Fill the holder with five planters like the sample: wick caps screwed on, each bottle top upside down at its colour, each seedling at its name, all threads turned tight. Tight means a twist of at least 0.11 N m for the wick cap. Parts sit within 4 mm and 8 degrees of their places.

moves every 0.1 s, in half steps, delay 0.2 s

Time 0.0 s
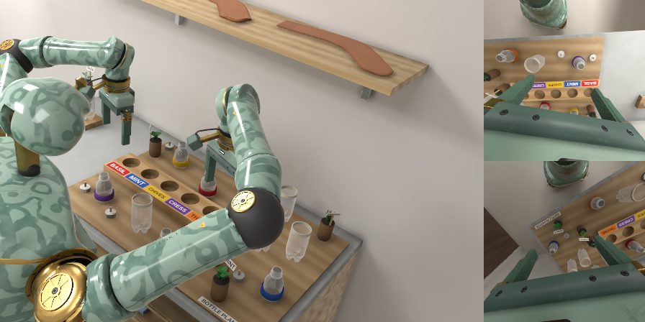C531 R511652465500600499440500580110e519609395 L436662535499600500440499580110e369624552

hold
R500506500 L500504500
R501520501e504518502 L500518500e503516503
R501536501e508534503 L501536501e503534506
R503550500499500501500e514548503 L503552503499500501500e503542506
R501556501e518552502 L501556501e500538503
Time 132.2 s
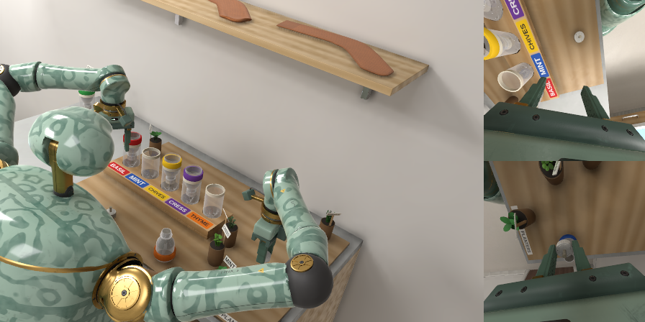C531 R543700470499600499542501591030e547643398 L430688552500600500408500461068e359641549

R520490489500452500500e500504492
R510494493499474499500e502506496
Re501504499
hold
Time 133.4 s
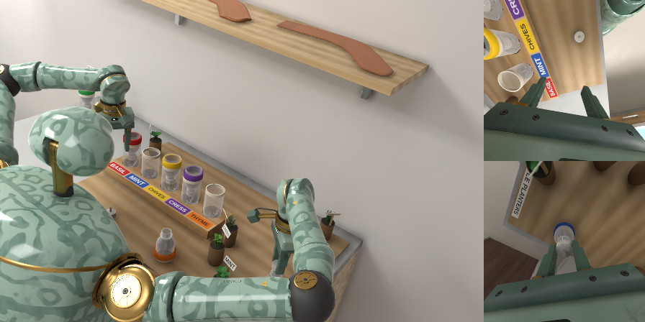C531 R550705467500600500486500599030e549650394 L430688552500600500408500461068e359641549

hold
hold
R500504500500526500500
R500506500500556500500
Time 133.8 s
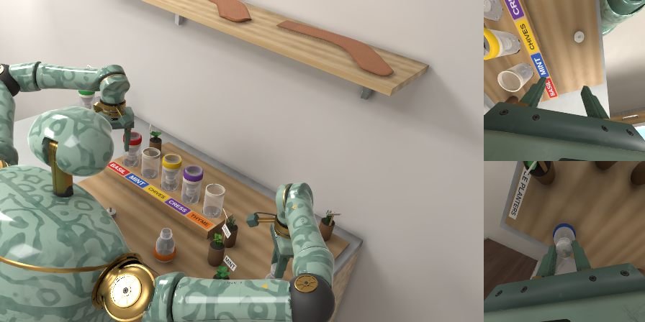C531 R550706466500600500486500599030e549651394 L430688552500600501408500461068e359641549

R500506500500582500500
R500506500500598500500
R500506500500608500500e501506499
R500506500500608500500
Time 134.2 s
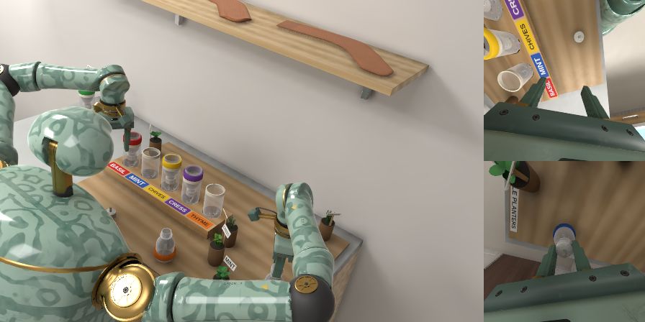C531 R550706467500600500530501596030e550652394 L430688552500600501408500461068e359641549

R500506500500608500500
R499506499500610500500
R499506499500608500500
R499506499500608500500
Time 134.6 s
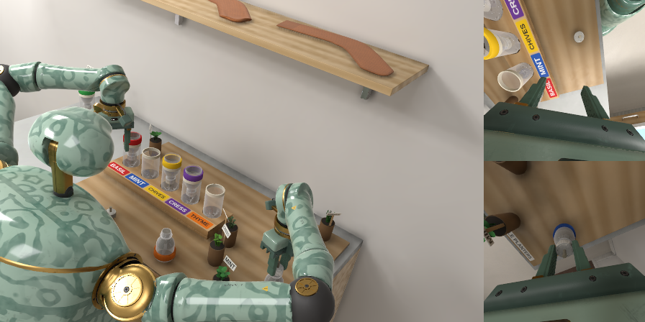C531 R551706467500600500584500555030e550653395 L430688552500600501408500461068e359641549

R499506499500610503500e501506499
R499506499500608503500
R499506499500610503500
R500506500500610500500
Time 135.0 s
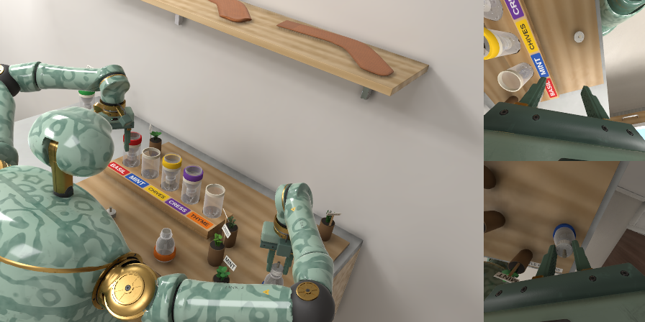C531 R551706467500600500598500480030e551655394 L430688552500600501408500461068e359641549

R499506499500608500500
R499506499500608500500
R499506499500608503500e500506500
R499506499500610503500
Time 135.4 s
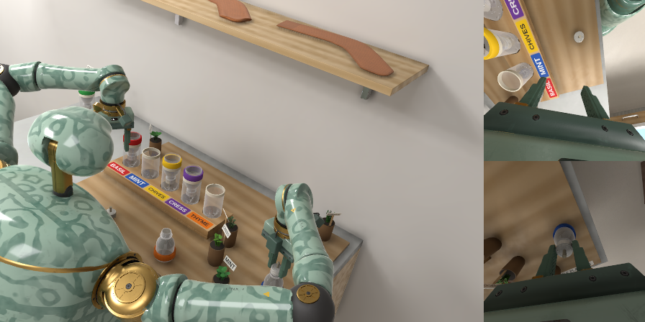C531 R551707467500600500547500412030e551657395 L430688552500600501408500461068e359641549

R499506499500610500500
R499506499500608500500
R500506500501608501500
R500506500501610501500
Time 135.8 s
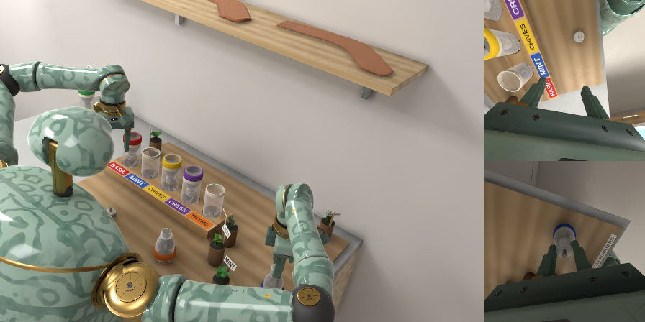C531 R551707466500600500479500402030e551658395 L430688552500600501408500461068e359641549

R500506500500610500500
R500506500500608500500e501506499
R500506500500608500500
R500506500500606500500
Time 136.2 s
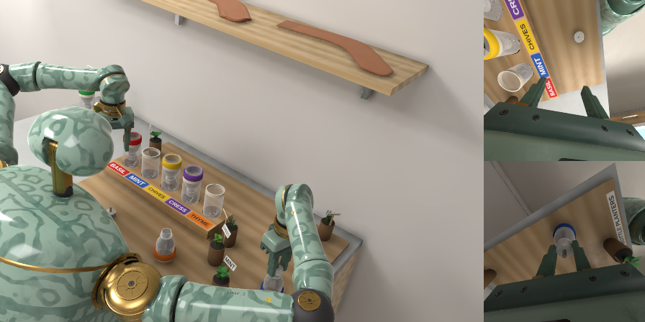C531 R551707466500600499416500446030e552660395 L430688552500600501408500461068e359641549

R500506500500594500500
R500506500501578501500
R500506500501548501500
hold
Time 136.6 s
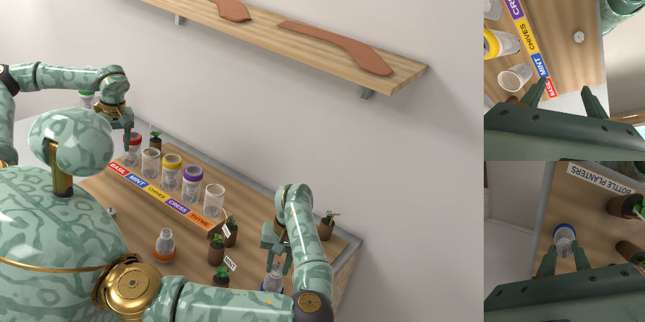C531 R550707466500600499402500517030e552662395 L430687552500600501408500461068e359641549

hold
R500506500500500500500
R500502500500498500500 L501498499499500499500
R500486500500490500500 L506486492492500488500
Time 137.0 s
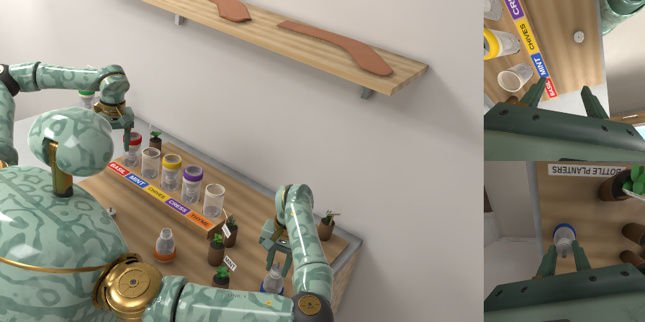C531 R550707466500600500407500537030e552663395 L430688552500600501408500461068e359641549

R500462500500480500500 L515468484484500477500
R497424500500464500500 L525444468470500459500
R493400501501448501500 L534424454455500443500
R478406512508426506500e490450510 L541406448446500430500
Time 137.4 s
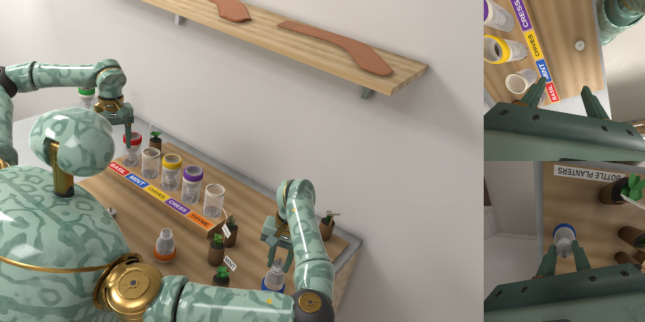C531 R551702467500600500404500527030e552661395 L433683549512599492408508460068e357643549

R463426521517408512500 L544392445440500422500
R450448528522400515500 L546380443438502419500e456550494
R445462529528400515500 L540378446438502419500
R444470531532402511500 L535384453442500426500
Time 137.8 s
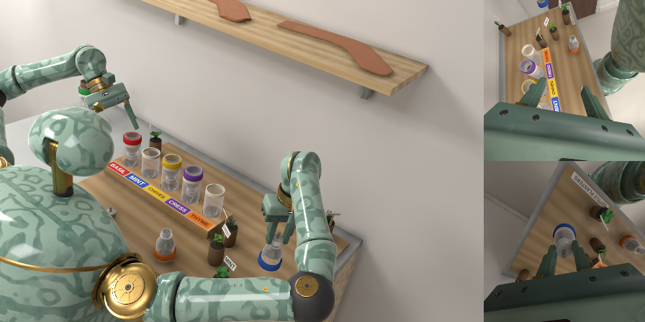C531 R544682471490599507408494461030e550651398 L443659537562564454423539450068e346655548

R444470531538402508500 L528398460447500435500
R444468531544402506500 L519422471461500449500
R445468532547406503500 L512450483474500467500
R445468532551408499500 L507474490486500483500
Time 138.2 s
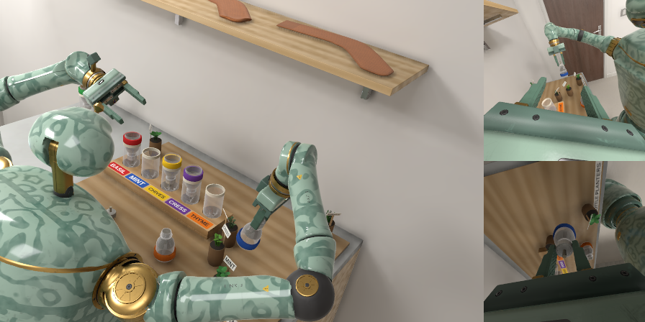C531 R533677476475595518450504414030e550652399 L449640529579515441442549435068e342662548

R444468531555410495500e501504507
R442466529558412492500
R445464529563414491500
R447466531565418488500
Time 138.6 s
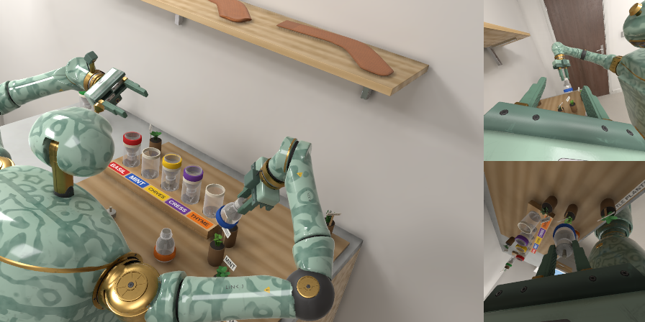C531 R521670483459586531514539409030e551654401 L451635528580501440448550431068e342665549

R447466531570422484500
R445466529573426481500
R445466529577430480500
R445464529580434477500
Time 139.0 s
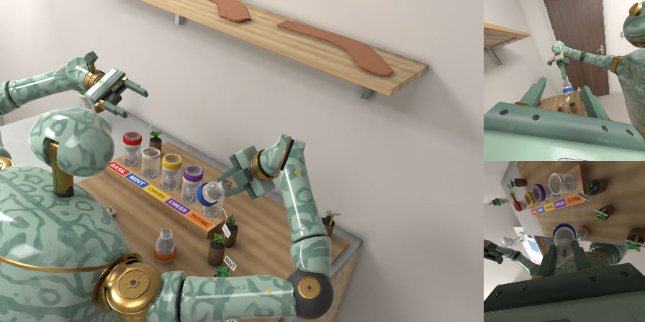C531 R510663490445573541561569461030e552657404 L451635528580501440448550431068e342665549

R445464529581438476500
R445464529582442473500
R447464528586446472500
R447464528590452470500e501526527
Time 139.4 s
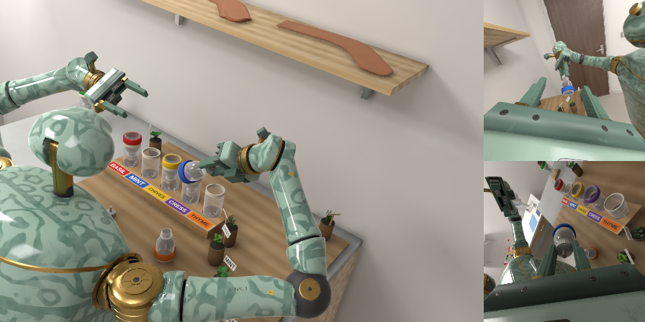C531 R497654497433554551574553542030e553663411 L451635527580501440448550431068e342665549

R448464529592458469500
R447462528593462465500
R448464527593468465500
R448464527596472465500
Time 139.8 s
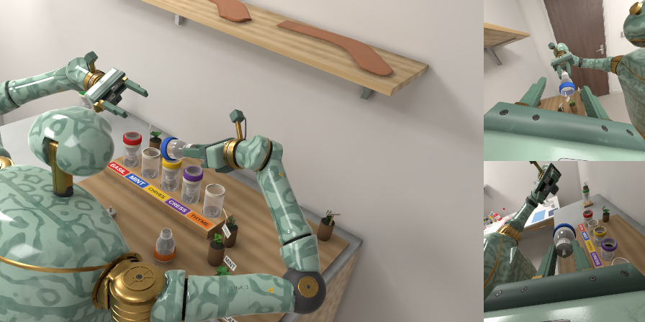C531 R485646504425534557558492581030e553668418 L451635527580501440448550431068e342664548

R451464527596478465500 L499498499
R452464525590484465500
R455468523585490467500
R464474517569494474500
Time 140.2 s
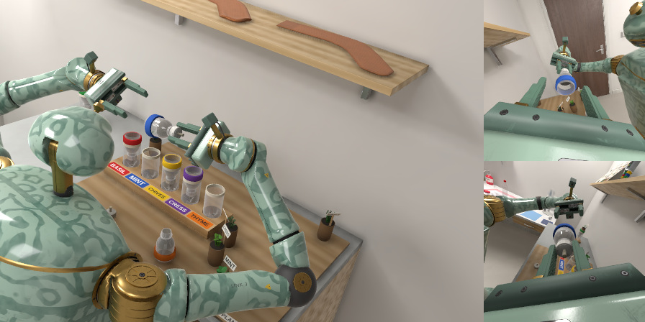C531 R476640509421515560537434565030e551674426 L451635527580501440448550431068e342664548

R473480512552498482500
R484488507529500490500
hold
hold
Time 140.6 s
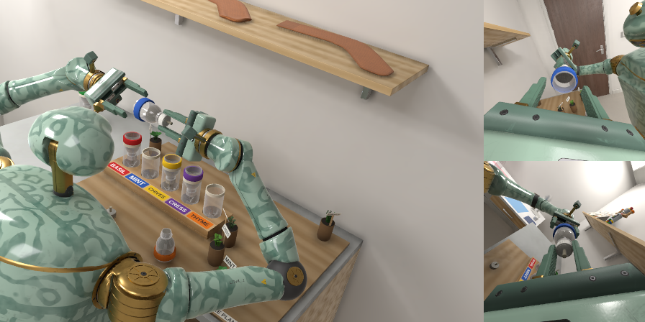C531 R469635513420501560521407529030e548679435 L451635528580501440448550431068e342664548

hold
hold
hold
R501500499
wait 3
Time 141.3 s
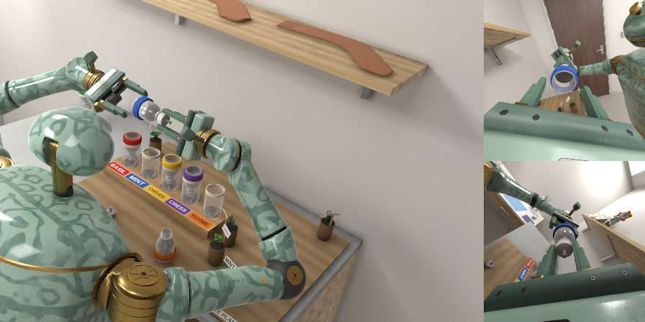C531 R469635513420500561521406528030e548679435 L450635528580501440448550431068e342664548

L516500488
L530500477499500499500
L536500471
L531498474
